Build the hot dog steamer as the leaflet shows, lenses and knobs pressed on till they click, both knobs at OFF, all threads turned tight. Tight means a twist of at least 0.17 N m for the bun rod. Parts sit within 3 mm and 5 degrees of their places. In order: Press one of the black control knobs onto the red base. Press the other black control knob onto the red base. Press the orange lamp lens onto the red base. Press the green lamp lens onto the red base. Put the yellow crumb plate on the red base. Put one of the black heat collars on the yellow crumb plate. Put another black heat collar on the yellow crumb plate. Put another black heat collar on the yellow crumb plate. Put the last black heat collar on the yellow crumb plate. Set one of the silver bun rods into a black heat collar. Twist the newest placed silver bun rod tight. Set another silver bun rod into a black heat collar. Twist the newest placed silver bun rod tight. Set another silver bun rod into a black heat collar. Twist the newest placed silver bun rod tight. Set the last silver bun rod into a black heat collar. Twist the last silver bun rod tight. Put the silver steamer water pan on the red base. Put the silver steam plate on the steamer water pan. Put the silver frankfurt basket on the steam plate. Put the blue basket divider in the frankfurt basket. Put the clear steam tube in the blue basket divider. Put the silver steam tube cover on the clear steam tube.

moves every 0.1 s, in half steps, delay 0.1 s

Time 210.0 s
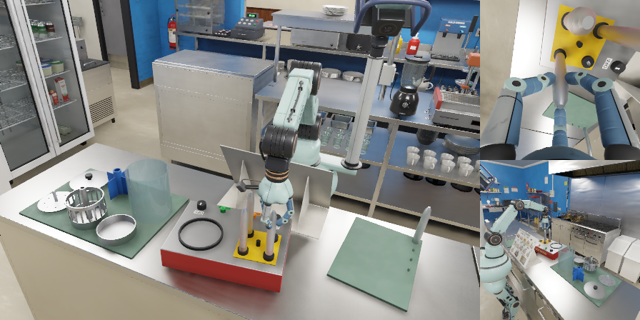C531 R526658431500600500551500586017t500484646i514509646m484509646e552579512

hold
hold
R500504500500534500500
R500504500500570500500
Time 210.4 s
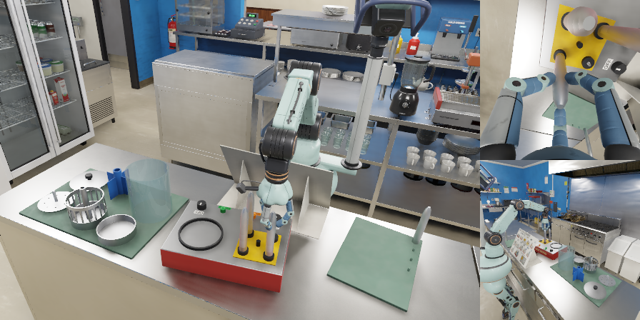C531 R526659431500600500554500584017t500484646i514509646m484509645e552579512

R500504500500596500500
R500504500500610500500
R502504501500616500500
R502504501501618498500
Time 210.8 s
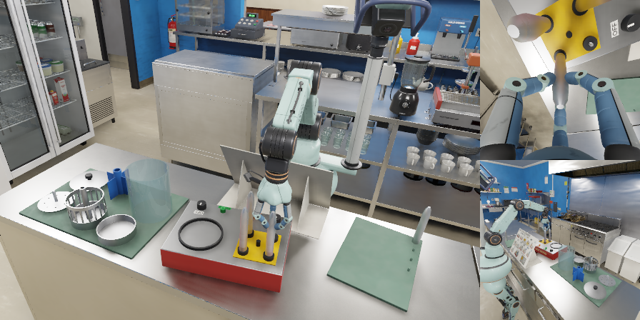C531 R526659431500600500596500527017t500484646i514508646m485510645e552578512

R501502498501618498500
R501502498500616500500
R501504498500616500500
R501502498500620500500
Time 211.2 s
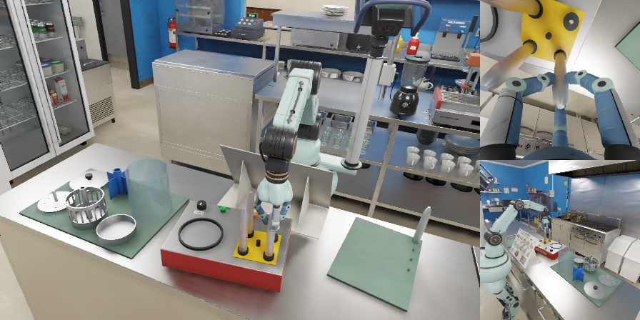C531 R526659431500600500583500444017t500484646i514508646m485510645e552578512

R501502498501618498500i475488484m523485484
R501502498500616500500
R501502498500616500500
R501502498500618500500
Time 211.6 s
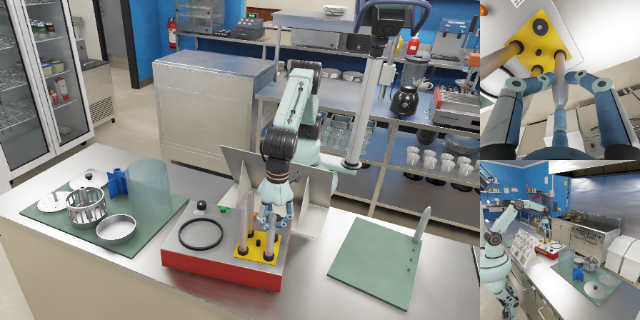C531 R526659431500600500511500401017t500484646i514508646m485509645e552578512

R499502497500618500500
R499502497500618500500
R498502499500618500500
R498502499500618500500
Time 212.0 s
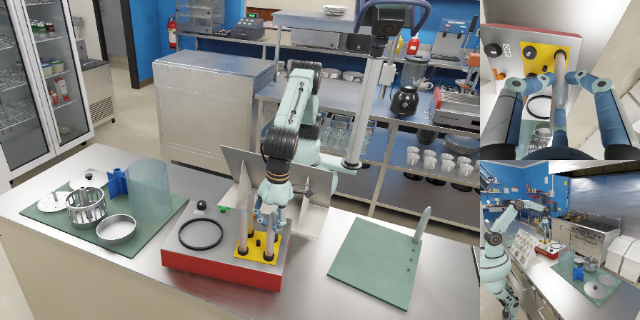C531 R526659431500600500430500429017t500484646i514508646m485509645e552578512

R498502499500616500500
R498502499500614500500
R498502499500618500500
R498502499500616500500
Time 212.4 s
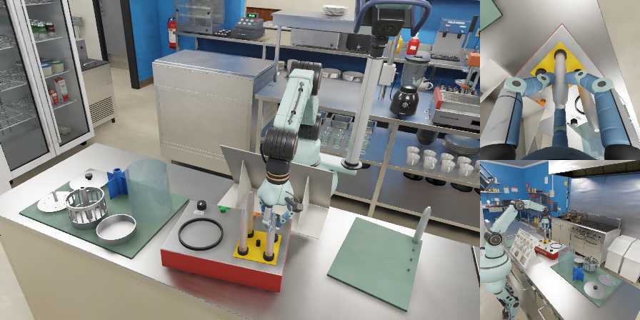C531 R526659431500600500400500508017t500484646i514508646m485509645e552579512

R498502499500614500500i475489484m523485484
R500502500500614500500
R500502500500616500500
R499502502500614500500
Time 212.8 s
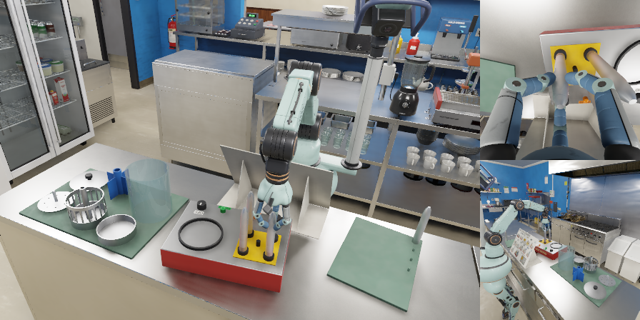C531 R526659431500600500441500581017t500484646i514509646m485509645e552579512

R500502500500602500500
R500502500500584500500
R500502500500548500500
hold
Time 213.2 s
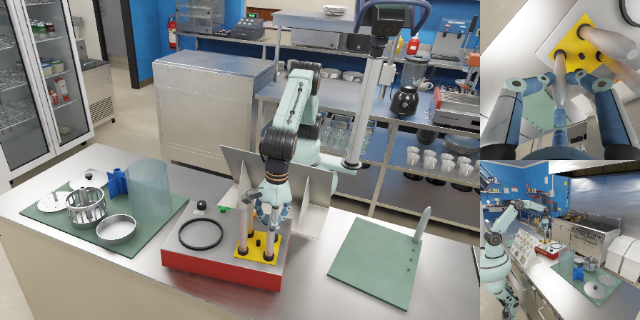C531 R526659431500600500506500600017t500484646i514509646m484509645e552579512

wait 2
Rt500510495i486494493m513492493
R500500500t500501500i499500500m501500500
Rt500498500i502501500m498501500
Rt500496500i503502500m497502500
Ri503502500m497501500
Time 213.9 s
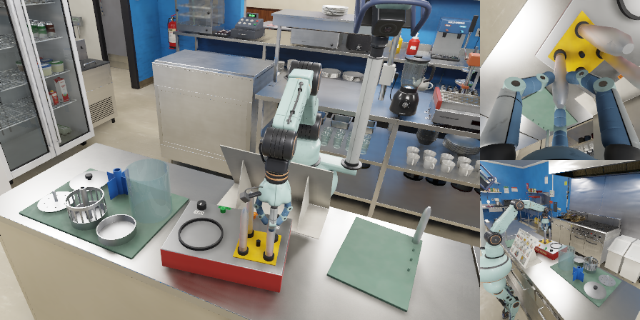C531 R526659431500600500509500600022t500482646i516510646m482511646e552579512

Rm498501500
Rt500497500i502501500
Ri502501500
Rt500497500
Rm499500501
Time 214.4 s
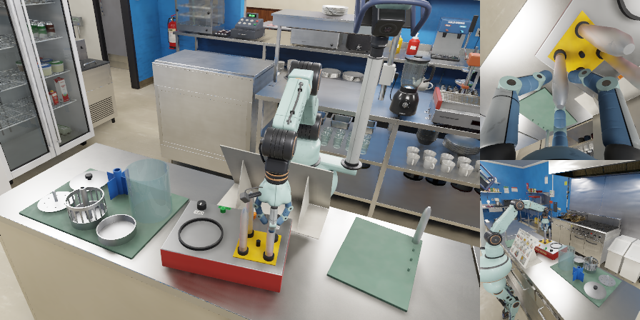C531 R526659431500600500509500600029t500478646i519512646m480512646e552579512

R500500500500482500500
R502502501500450500500
R503502499500420500500i501500500
R501500498500398500500t500500501
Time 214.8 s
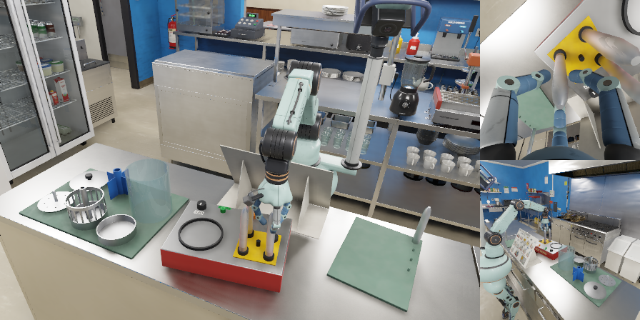C531 R526659431500600500483500599031t500476646i520512646m479512647e552579512

R500500500500390500500
R499500502500386500500
R499500502500382500500
R500500500500384500500
